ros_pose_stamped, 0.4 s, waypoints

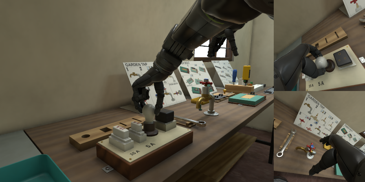R 434 49 299, 0 0 -100, 100 0 0, 96, tips 15 -12 123, 21 106 124, 4 106 125, -13 107 122, -28 104 102. L 408 438 124, -1 0 -100, -93 -37 1, 36, tips 15 -20 124, 24 -71 125, 6 -71 125, -10 -40 58, -21 -40 52. Camera -34 746 276, 85 -50 -17, -51 -86 -1
right_pose: {position: {x: 0.4338, y: 0.0491, z: 0.2994}, orientation: {x: -0.707, y: -0.707, z: 0.001, w: 0.000}}
right_gripper: {position: 0.0960}
right_thumb: {thumb_x: 0.0149, thumb_y: -0.0120, thumb_z: 0.1231}
right_index: {index_x: 0.0211, index_y: 0.1056, index_z: 0.1242}
right_middle: {middle_x: 0.0039, middle_y: 0.1063, middle_z: 0.1253}
right_ring: {ring_x: -0.0126, ring_y: 0.1067, ring_z: 0.1216}
right_little: {little_x: -0.0282, little_y: 0.1043, little_z: 0.1022}
left_pose: {position: {x: 0.4077, y: 0.4380, z: 0.1239}, orientation: {x: 0.827, y: -0.562, z: -0.002, w: 0.004}}
left_gripper: {position: 0.0357}
left_thumb: {thumb_x: 0.0146, thumb_y: -0.0202, thumb_z: 0.1244}
left_index: {index_x: 0.0244, index_y: -0.0710, index_z: 0.1252}
left_middle: {middle_x: 0.0064, middle_y: -0.0709, middle_z: 0.1253}
left_ring: {ring_x: -0.0096, ring_y: -0.0403, ring_z: 0.0580}
left_little: {little_x: -0.0214, little_y: -0.0402, little_z: 0.0523}

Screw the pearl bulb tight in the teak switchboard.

right_pose: {position: {x: 0.4342, y: 0.0488, z: 0.2991}, orientation: {x: -0.707, y: -0.707, z: 0.001, w: 0.000}}
left_pose: {position: {x: 0.4074, y: 0.4377, z: 0.1244}, orientation: {x: 0.610, y: -0.792, z: 0.001, w: 0.001}}
left_gripper: {position: 0.0208}
left_thumb: {thumb_x: 0.0161, thumb_y: -0.0430, thumb_z: 0.1185}
left_index: {index_x: 0.0229, index_y: -0.0598, index_z: 0.1226}
left_middle: {middle_x: 0.0061, middle_y: -0.0596, middle_z: 0.1215}
left_ring: {ring_x: -0.0097, ring_y: -0.0406, ring_z: 0.0577}
left_little: {little_x: -0.0211, little_y: -0.0404, little_z: 0.0520}
